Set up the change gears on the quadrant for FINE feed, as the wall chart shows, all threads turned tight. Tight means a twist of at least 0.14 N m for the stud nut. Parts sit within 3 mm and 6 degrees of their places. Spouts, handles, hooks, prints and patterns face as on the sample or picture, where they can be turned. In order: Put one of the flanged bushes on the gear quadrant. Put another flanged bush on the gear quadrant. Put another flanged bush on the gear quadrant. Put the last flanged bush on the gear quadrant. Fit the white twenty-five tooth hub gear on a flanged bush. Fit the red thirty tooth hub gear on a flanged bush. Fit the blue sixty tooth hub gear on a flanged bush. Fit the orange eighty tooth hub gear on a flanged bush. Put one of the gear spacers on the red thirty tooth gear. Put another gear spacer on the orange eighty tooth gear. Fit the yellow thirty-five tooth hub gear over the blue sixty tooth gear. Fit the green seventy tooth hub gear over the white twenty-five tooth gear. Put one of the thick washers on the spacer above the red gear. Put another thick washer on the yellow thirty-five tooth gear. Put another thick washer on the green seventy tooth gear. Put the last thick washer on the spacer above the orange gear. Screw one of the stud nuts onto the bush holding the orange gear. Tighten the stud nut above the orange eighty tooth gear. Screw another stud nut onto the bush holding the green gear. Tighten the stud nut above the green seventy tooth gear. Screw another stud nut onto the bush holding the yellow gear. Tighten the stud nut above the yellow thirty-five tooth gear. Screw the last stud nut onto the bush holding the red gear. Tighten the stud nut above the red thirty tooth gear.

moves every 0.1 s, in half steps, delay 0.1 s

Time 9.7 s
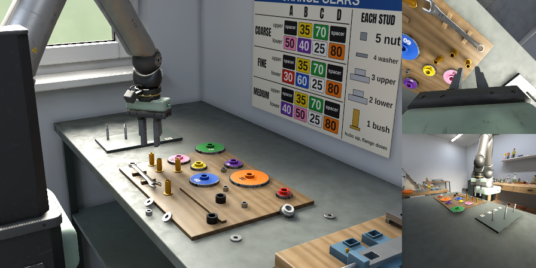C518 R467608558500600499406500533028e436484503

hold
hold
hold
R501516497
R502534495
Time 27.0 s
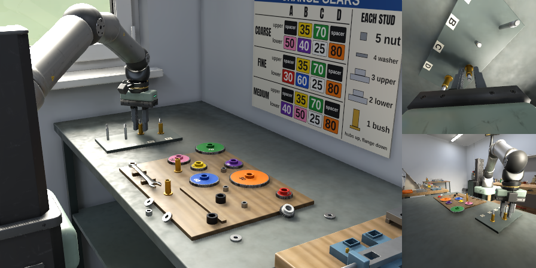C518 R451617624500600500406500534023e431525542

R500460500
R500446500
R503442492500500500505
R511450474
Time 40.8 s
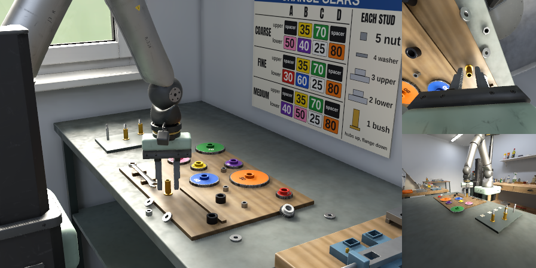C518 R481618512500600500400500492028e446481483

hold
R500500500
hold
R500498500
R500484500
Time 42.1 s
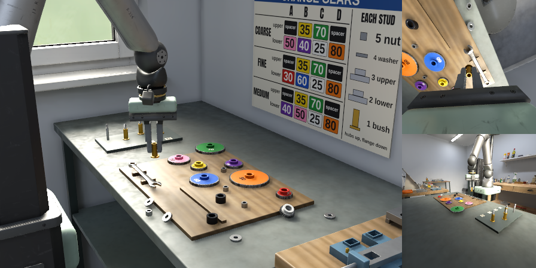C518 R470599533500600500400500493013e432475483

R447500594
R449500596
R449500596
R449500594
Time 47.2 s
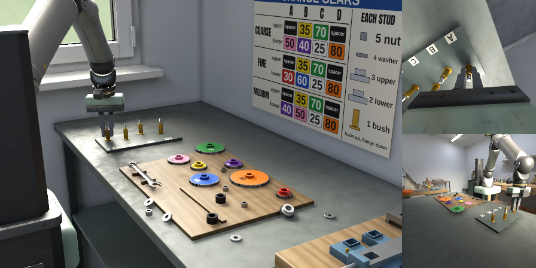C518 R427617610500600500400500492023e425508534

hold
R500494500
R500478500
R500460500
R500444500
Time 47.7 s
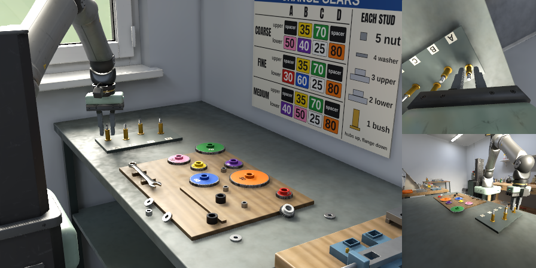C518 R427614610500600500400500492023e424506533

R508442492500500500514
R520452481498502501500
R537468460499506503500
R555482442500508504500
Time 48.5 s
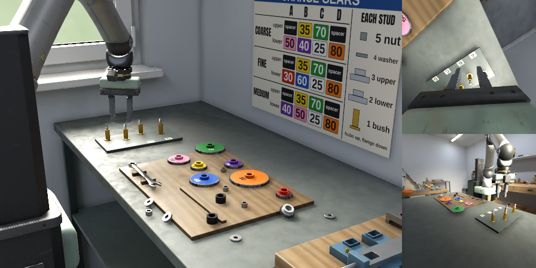C518 R445601591495600501400495504037e434491515

R574500425501518508500
R571500426503518507500
R571500426503516507500
R573500426501516508500
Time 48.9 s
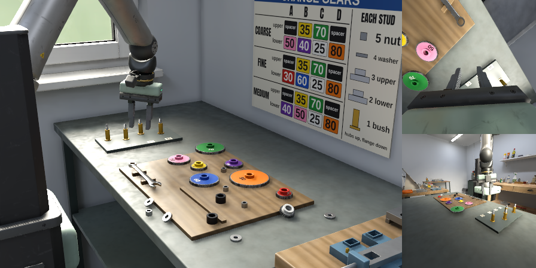C518 R461601574490599504402489517037e441487504

R573500426501518508500
R573500426503518507500
R572498424503518507500
R571498426503518507500
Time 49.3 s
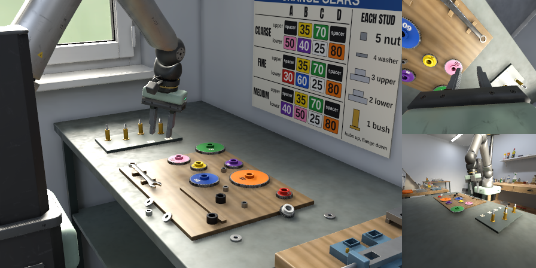C518 R477601558484598508406483529037e447485494

R571500426502516506500
R573500426504516505500
R573500426505518507500
R573500427505518507500e538510458
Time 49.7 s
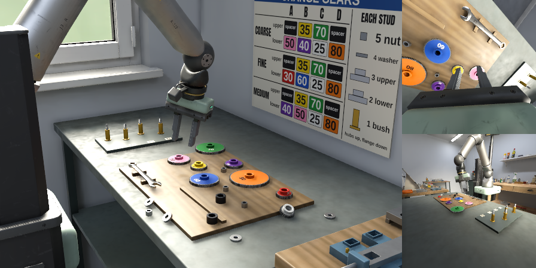C518 R493600541481597514412477541037e454486485

R573500427505516507500
R573500427505516507500
R572500428504518505500
R573500427504518505500
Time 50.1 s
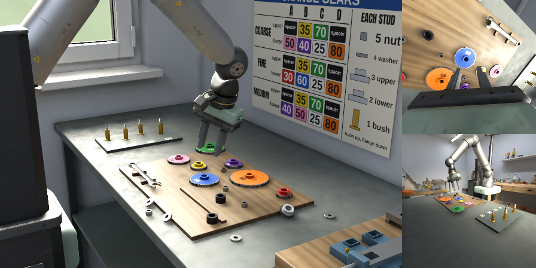C518 R510601525478596520419471551037e462489476

R573500426504518505500
R573500427506518504500
R573500427507516506500
R574504425507516506500
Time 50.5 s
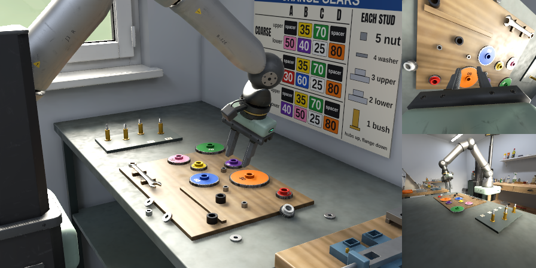C518 R526600508478594527428466560037e470494469

R572510428506518504500
R572516428506518504500e543544458
R569526433506516504500e545552457
R560540442505512502500
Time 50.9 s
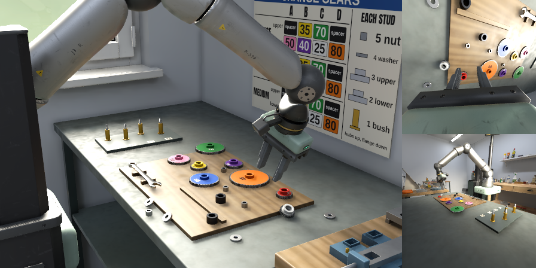C518 R542603492478591534438460567037e479504460

R541544459503510501500
R521540478
R508528492500502500500
hold
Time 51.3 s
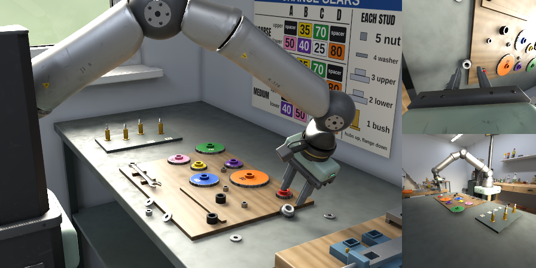C518 R550612484479590537442458570037e485512456

hold
hold
R501500502
R499508503
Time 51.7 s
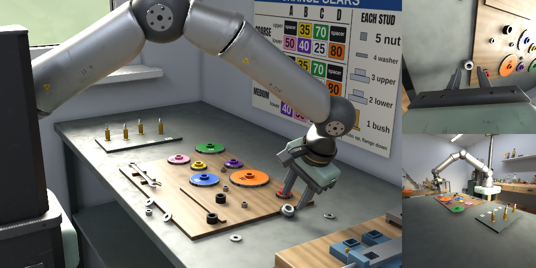C518 R550613484479590537442458570037e485512456

R495520509499500503500
R494528511498498505500
R494528511
R494522507
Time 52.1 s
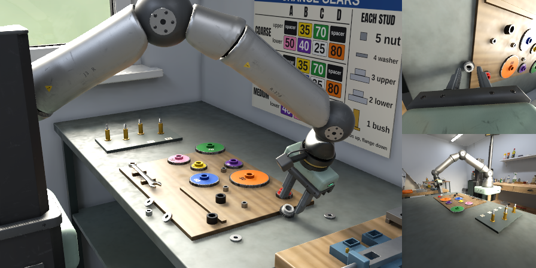C518 R549617486477590536443457570037e487515458

R495514504
R497508503
hold
hold
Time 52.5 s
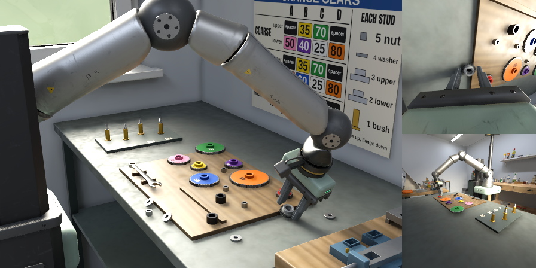C518 R548620487477590536443457570037e487516458

R500500500500500500463
hold
hold
hold
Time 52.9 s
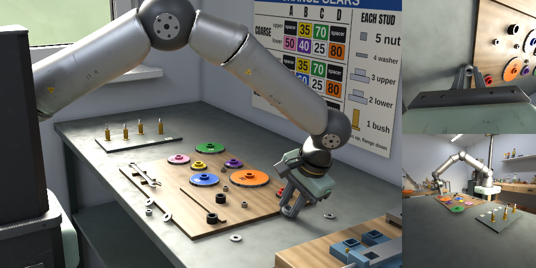C518 R548620487477590536443457570022e487516458

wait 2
R500492500
R500476500
R499456503
R496436506
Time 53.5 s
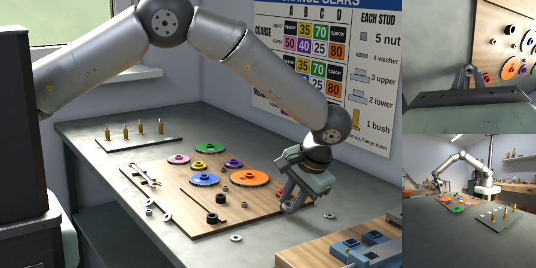C518 R548615487477590536443457570022e486513458

R485430522
R468440546497500499500
R453456568497500497500
R445474580495502498500
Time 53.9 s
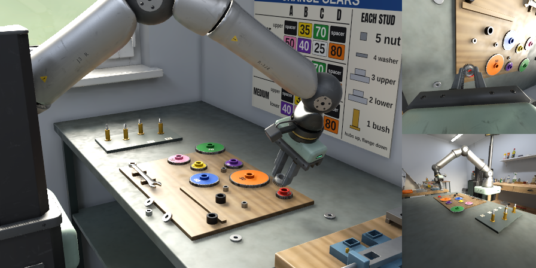C518 R541602497478591535442459571022e478502463

R440486584494502496500
R437494588494502496500
R437498588494502496500
R439502587492500497500e465476541
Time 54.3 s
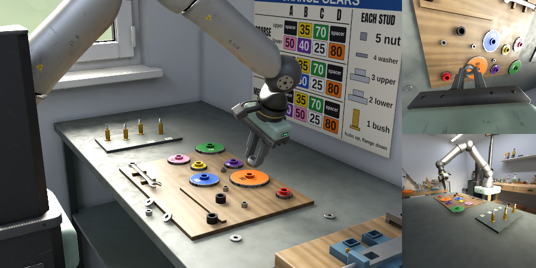C518 R528600516481593531443464574022e468494473

R439500587491500495500e467480540
R439500587491502495500
R437500588494502496500
R439500587494502496500
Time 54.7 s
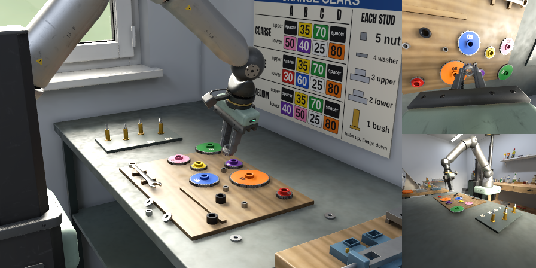C518 R514600535485596525442471576022e461490483

R439500587493502494500
R437500588491500495500
R439500587492500497500
R439500587494502496500
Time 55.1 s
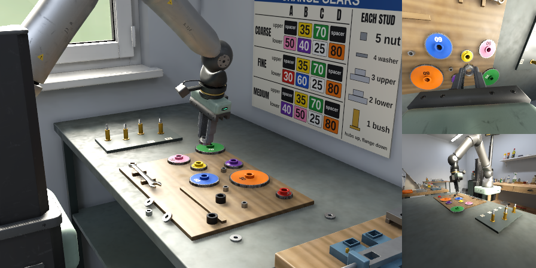C518 R500600555488597520442477578022e453489495

R439502587494502496500
R439500587491502495500
R439500587491502495500
R437500588493500494500
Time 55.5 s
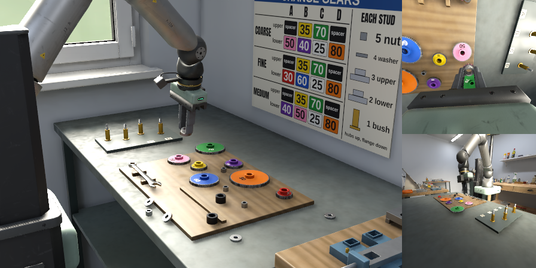C518 R487600574492599514442484580022e445491507

R439500587494500496500
R439500587494502496500
R437500588494502496500e471532554
R437500588491502495500e472538556
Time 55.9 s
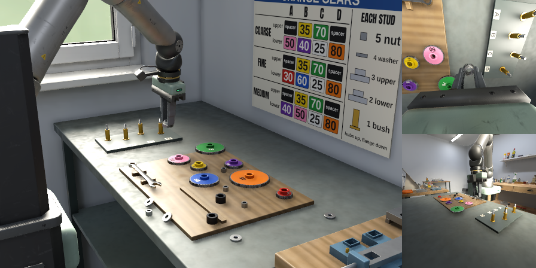C518 R473600594495600509443490581022e438497520

R441502586491502495500e469544559
R439502587494500496500
R440504584494500496500
R443506581495502498500
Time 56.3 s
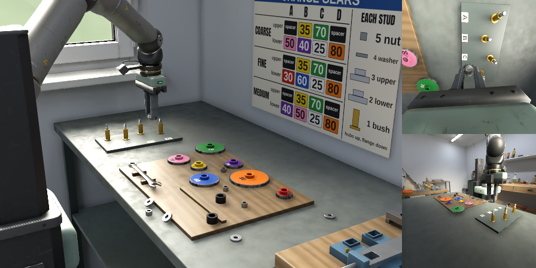C518 R459601613499600502443497582022e430509533

R452508566497502497500
R469510544
R482508525500500500500
hold
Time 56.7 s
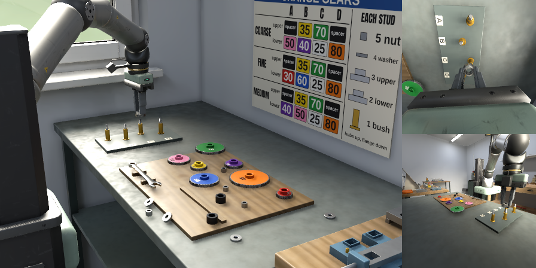C518 R452603624500600500444500583022e427518540

R499500503
hold
hold
R500502500
R500506500
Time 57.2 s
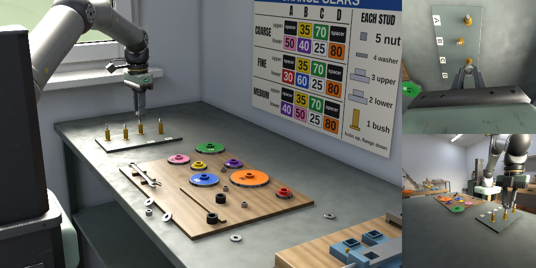C518 R451603624500600500444500583022e427519541

R500510500
R500512500
R500512500
R500510500
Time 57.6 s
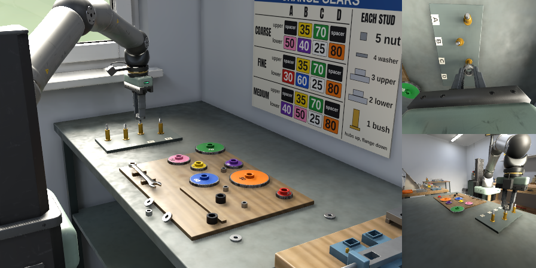C518 R451606624500600500444500583022e427520541

R502510499
R502510499
R500512500
R498510501
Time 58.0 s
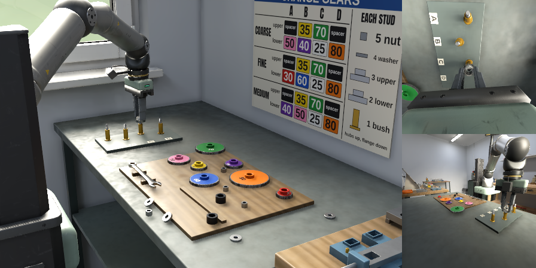C518 R452608624500600500444500583022e427521542

R500510500
R500510500
R500512500
R500512500
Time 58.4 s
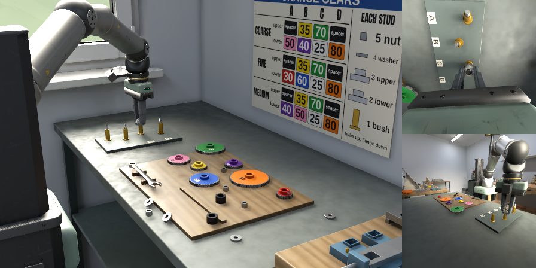C518 R451610624500600500444499583022e427522542

R500512500
R500510500
R500510500
R500510500
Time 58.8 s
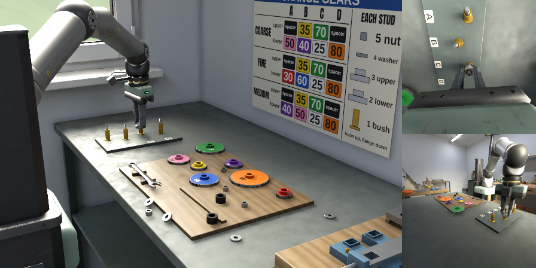C518 R451613624500600500444500583022e427523543

R500510500
R500510500
R500512500
R500512500
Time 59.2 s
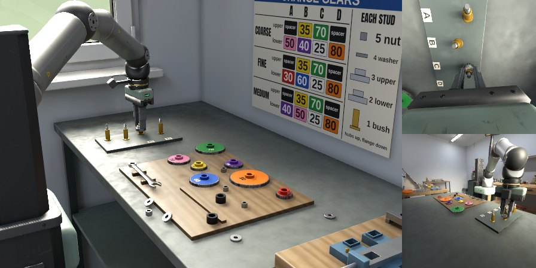C518 R451615624500600500444500583022e427524543

R500512500
R500510500
R500508500
hold
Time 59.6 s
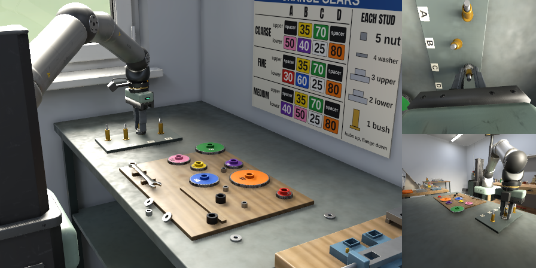C518 R451617624500600501444499583022e427525544

hold
R500500500
hold
hold
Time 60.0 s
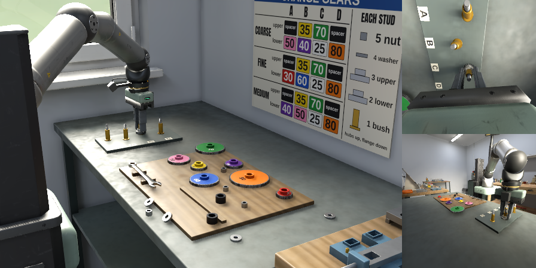C518 R451617624500600500444500583022e427525543

hold
R500500500500500500512
hold
hold
hold
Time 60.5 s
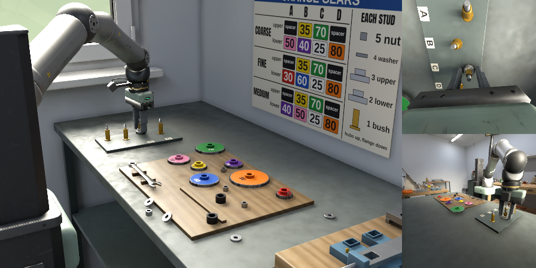C518 R451617624500600500444500583034e427525543

R500498500
R500484500
R502468499
R501448497
R504438494498500501504
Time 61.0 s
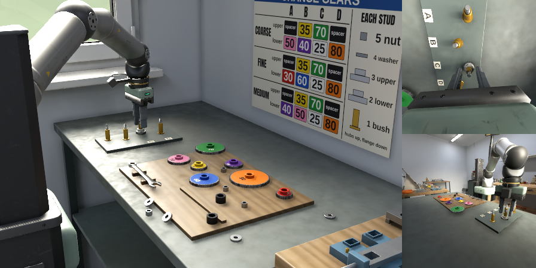C518 R452611624500600500444500583034e427521542

R517444480
R536462461
R553478436
R565490422
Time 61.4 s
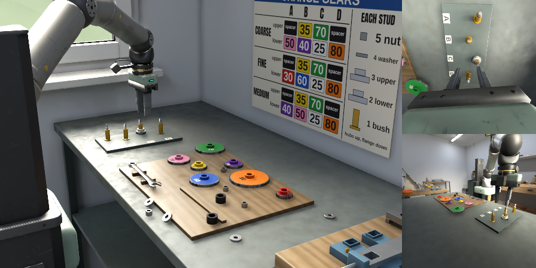C518 R459601615500600500444500583038e429512536

R570496416
R570498416
R570500416
R570500416
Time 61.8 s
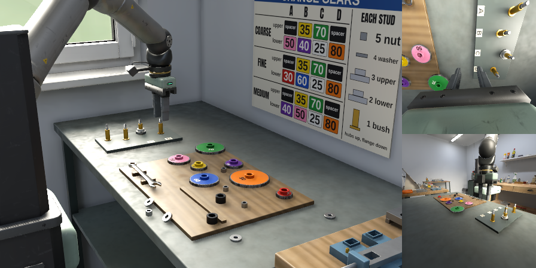C518 R475601596500600500444500583038e436502525

R572500415
R570500416
R570500416
R570498416
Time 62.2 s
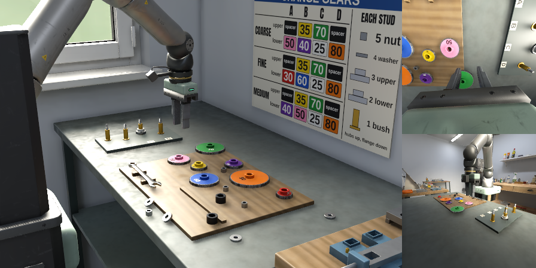C518 R490601577500600500444500583038e442497516

R570500416e534486457
R570500416e536488456
R570500416
R571500417
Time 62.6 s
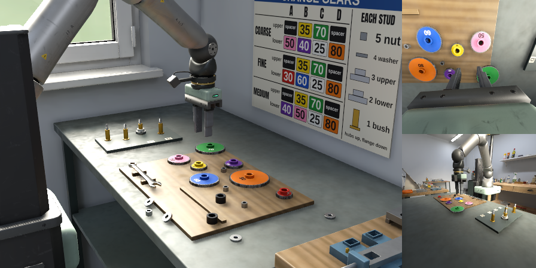C518 R506601559500600500444500583038e450494507

R571500417
R570500416
R570500416
R570500416
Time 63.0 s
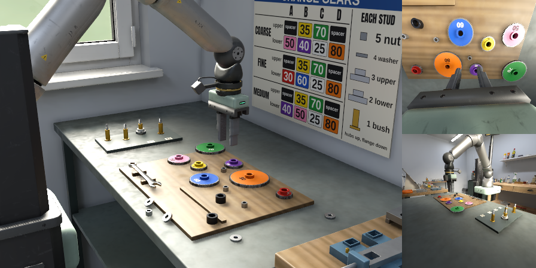C518 R522601540500600500444500583038e457494499

R570502416
R570506416
R571512417
R569516418
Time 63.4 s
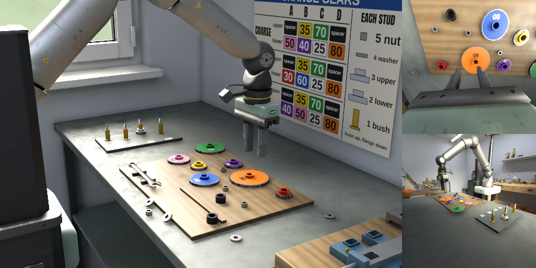C518 R538602521499600500444500583038e466498492

R564530425
R553540436
R534540462
R514532483e519518488
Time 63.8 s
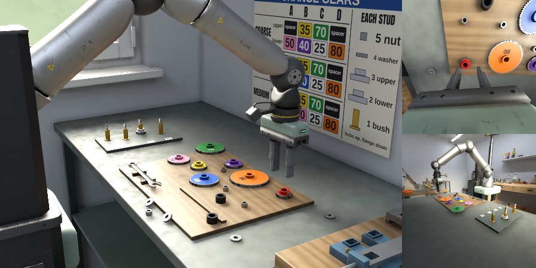C518 R549610507499600500444500583038e475505487

R503518497
hold
hold
hold
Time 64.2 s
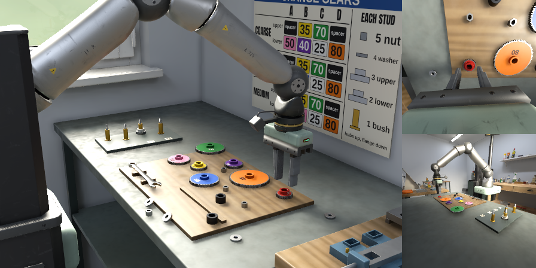C518 R550612507500600500444500583038e476506486

hold
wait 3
R498512501502500499500
R498524501
R500528500
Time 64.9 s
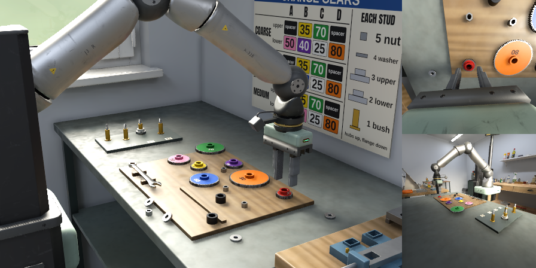C518 R549614507500600500444500583038e476507486

R500524500
R500516500
R499510498
R500506500
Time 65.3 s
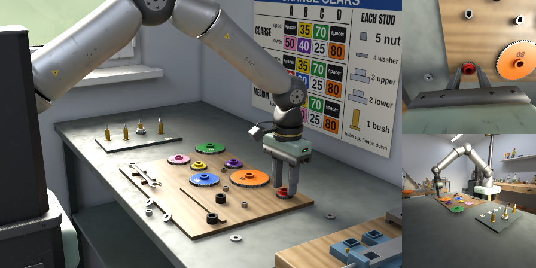C518 R549618507500600500444500583038e478508486

R500502500
hold
R500500500500500500463
hold
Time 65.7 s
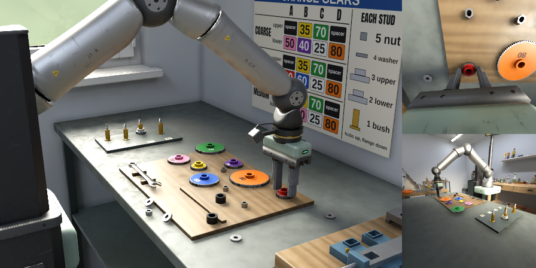C518 R549619507500600500444500583033e478509486

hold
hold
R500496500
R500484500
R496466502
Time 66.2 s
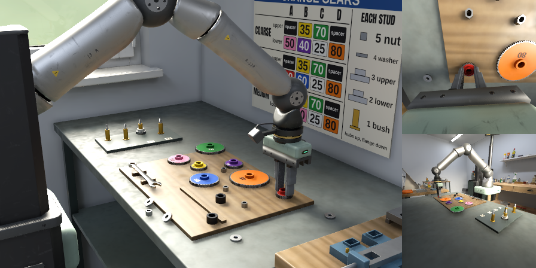C518 R549618507500600500444500583023e477508486

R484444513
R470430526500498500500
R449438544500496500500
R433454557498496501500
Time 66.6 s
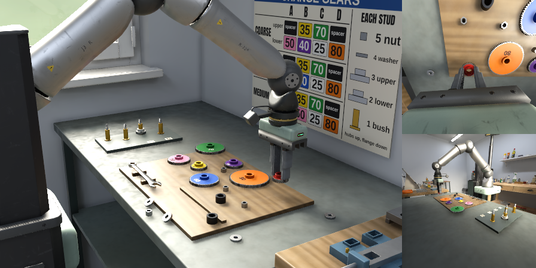C518 R545606511500600500443500582023e469499487

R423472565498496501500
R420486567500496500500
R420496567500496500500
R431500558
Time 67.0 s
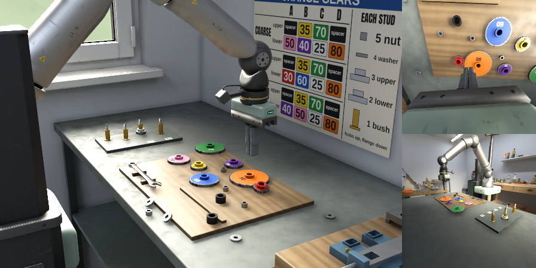C518 R527600525501600500441501580000e458492493

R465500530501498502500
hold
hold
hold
